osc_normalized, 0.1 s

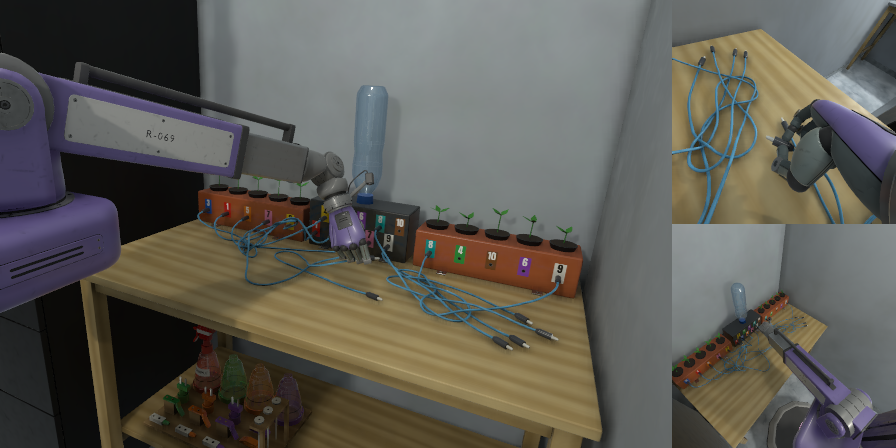R 598 -336 63, 38 -28 -88, -86 -45 -23, 0, tips 18 37 105, 20 57 103, 7 32 70, -7 28 63, -17 31 56. Base. Camera -315 -615 444, 89 35 -30, 38 -92 5

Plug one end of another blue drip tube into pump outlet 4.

[0.039, 0.058, 0.015, 0.012, -0.007, 0.110, 1.00, 0.000, 0.000, 0.000, 0.000, 0.000, 0.000, 0.000, 0.000, 0.000, 0.000, 0.000, 0.000, 0.000, 0.000, 0.000, 0.000, 0.000, 0.000]
